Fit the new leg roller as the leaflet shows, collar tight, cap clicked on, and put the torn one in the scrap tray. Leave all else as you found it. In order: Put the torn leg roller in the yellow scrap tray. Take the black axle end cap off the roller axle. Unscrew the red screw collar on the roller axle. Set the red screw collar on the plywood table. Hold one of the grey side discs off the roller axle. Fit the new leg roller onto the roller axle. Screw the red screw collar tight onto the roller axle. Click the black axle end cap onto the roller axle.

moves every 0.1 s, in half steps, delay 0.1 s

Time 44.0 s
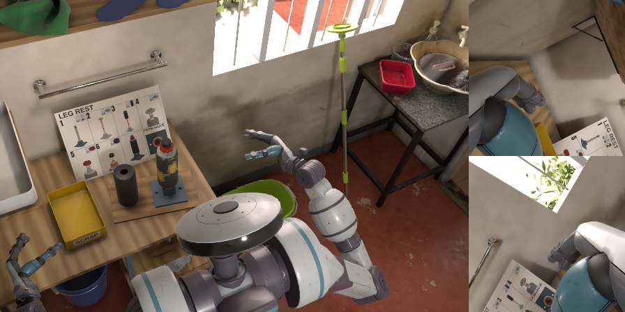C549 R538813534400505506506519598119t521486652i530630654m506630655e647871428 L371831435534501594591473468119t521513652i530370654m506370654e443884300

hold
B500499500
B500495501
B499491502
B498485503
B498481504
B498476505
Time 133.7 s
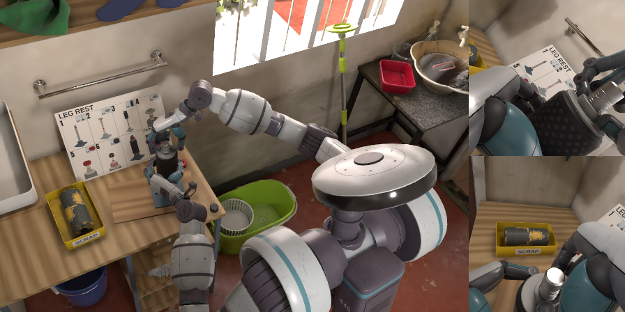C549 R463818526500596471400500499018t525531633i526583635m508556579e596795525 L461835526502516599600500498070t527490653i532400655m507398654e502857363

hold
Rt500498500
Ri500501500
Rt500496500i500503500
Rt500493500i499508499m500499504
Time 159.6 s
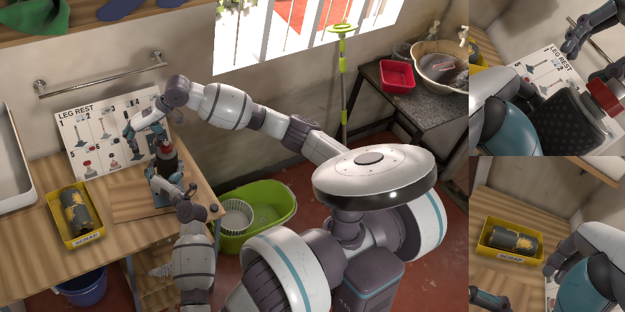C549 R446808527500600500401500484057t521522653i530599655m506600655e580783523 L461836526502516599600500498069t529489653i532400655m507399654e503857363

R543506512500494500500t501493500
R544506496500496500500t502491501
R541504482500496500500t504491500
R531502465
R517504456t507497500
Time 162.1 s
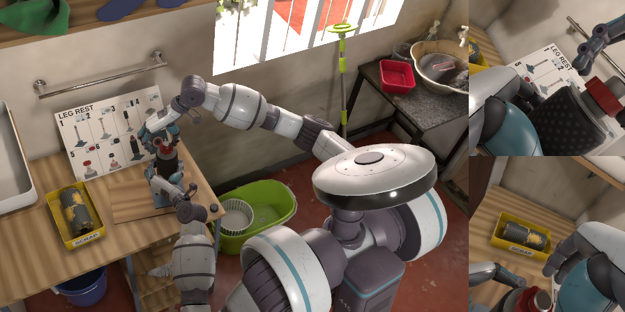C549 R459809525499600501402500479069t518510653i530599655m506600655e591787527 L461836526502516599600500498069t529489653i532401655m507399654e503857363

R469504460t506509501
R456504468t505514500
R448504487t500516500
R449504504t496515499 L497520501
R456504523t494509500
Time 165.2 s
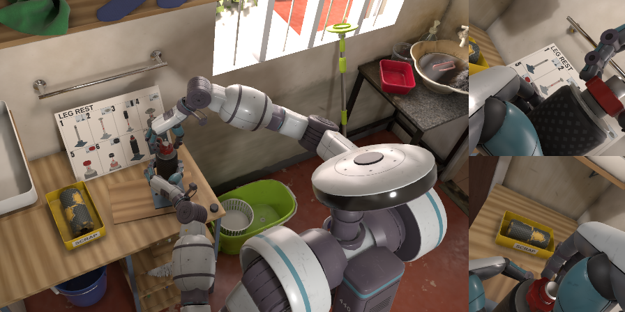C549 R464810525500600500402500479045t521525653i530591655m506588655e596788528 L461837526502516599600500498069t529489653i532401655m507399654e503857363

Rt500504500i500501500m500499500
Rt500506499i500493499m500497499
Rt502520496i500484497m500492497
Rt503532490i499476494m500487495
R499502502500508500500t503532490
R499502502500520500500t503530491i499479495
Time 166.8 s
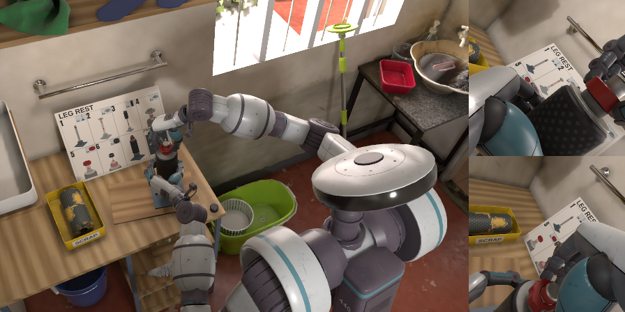C549 R463810525500600500405500531037t516528653i530587654m505585654e597790527 L461837526502516599600500498069t529489653i532401655m507399654e503857363

R498502503500516500500e497496501
R498502503501514498500t513536489
R497502505501514498500
R498502503500514500500
R496502502500514500500
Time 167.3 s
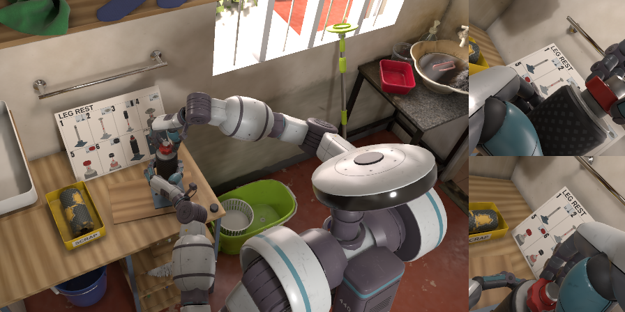C549 R463810525500600500410500544037t516528653i531586654m505584654e596790527 L461837526502516599600500498069t529489653i532401655m507399654e503857363

R496502502500514500500t514536488m501489496
R494502501500514500500
R496502499500514500500t515536488m501491497
R496502499501514498500
R494502501501514498500t517536489
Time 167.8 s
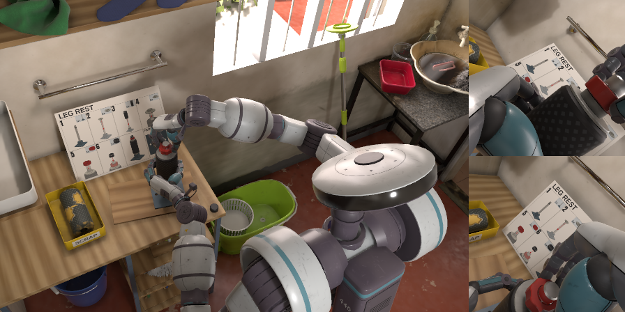C549 R464810525499600500415500552035t516529652i532587654m506582653e595791526 L461837526502516599600500498069t529489653i532401655m507399654e503857363

R494502501500514500500
R494502501500516500500
R494502501498516499500t519536488
R496502502500500500500
hold
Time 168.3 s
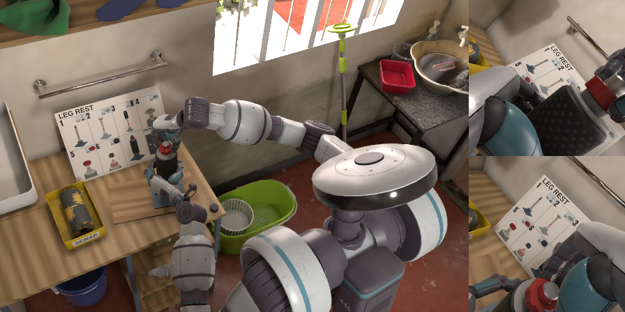C549 R464810525499600500420500560035t515529652i532587654m506582653e594791526 L461837526502516599600500498069t529489653i532401655m507399654e503857362

Rt520536488i497478494
hold
hold
R498502503500500500500
hold
Rt519537487i497477493m500494498
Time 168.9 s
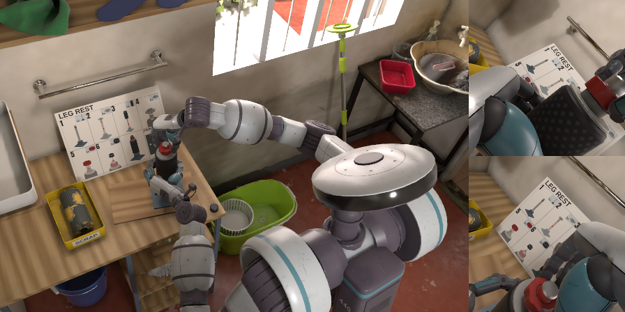C549 R464810525499600501417499557035t518529653i531587655m506581653e595791526 L461837525502516599600500498069t529489653i532401655m507399654e503857362

hold
Lt497462494
Rt511521495i498486497m500497499
R494502501498508499500t501502500i500498500m500499500
Rt500499500i501500500m500501500
R496502499i500501500
Rt502500500i500501500m500502500
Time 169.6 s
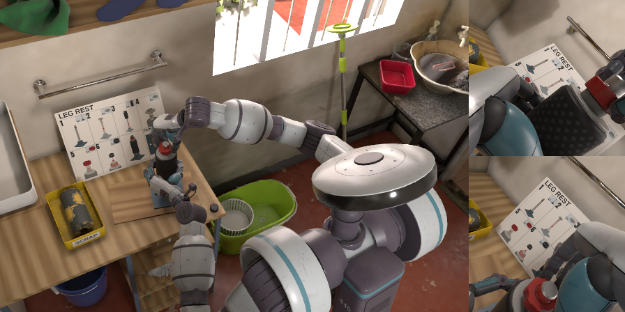C549 R464809526499600500418499558038t517527653i531589655m505580653e595791526 L461837526502516599600500498069t529489654i532401655m507399654e503857362

Ri500501500
Rt502497500i500504500m500505500
Rt503493500i500509500m501512501
Rt504490500i499511500m501516501
Rt502490500i499511500m500514501
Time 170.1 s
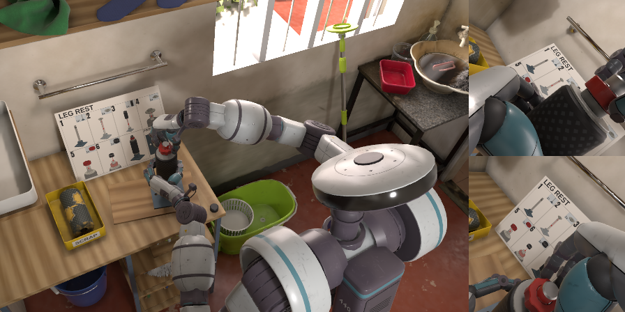C549 R463809525499600500419499559046t519523653i531594655m505587654e594791526 L461837526502516599600500498069t529489654i532401655m507399654e503857362

Rt501491500i499510499m500511500
Rt500495500i499506500
Ri500502500m500504500
Ri500498500
Ri500497500
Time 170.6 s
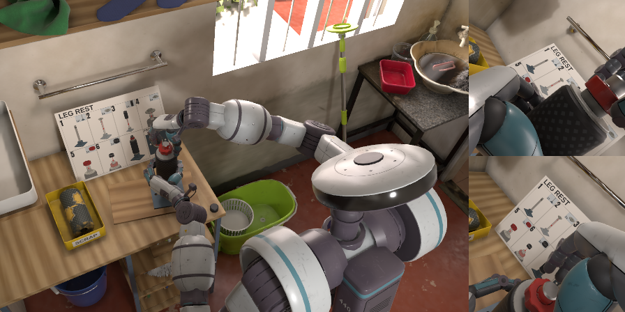C549 R463809525499600500419499559073t521512653i530606655m506604654e594791526 L461837526502516599600500498069t529489654i532401655m507399654e503857362

R498500503
hold
R498500503
R499500502
hold
R499488502
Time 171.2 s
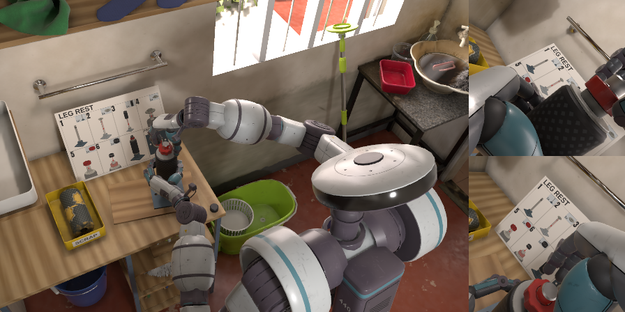C549 R463809525499600500419499559072t521512653i530604655m506604654e594791526 L461837526502516599600500498069t529489654i532401655m507399654e503857362

R498468503
R504444501500498500500
R519426496500492500500
R544426488500484500500
R571442480498474499500e557480526
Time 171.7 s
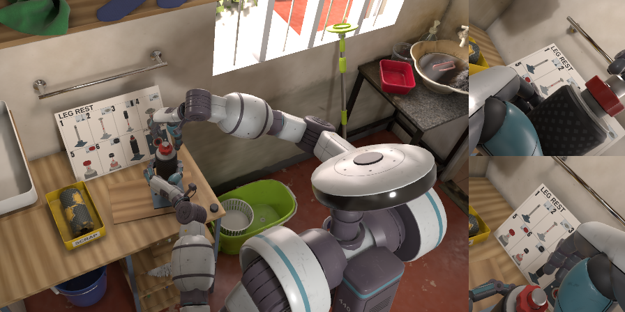C549 R465799525499600500418499557072t521512653i530604655m506604654e594787528 L460837526502516599600500498069t529489654i532401655m507399654e503857362

R589476475498466499500e581498526
R592506478498462499500
R587536479498460499500
R578556480498460499500
R570572482497460498500
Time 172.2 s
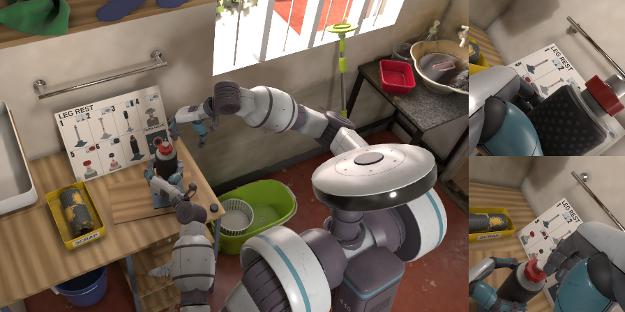C549 R486794519499600501405498531072t521512653i530604655m506604654e613788533 L461837526502516599600500498069t529489654i532401655m507399654e503857362

R562586484497462498500
R555594486497462498500
R551602486498460499500
R544604488498460499500
R538608490498462499500
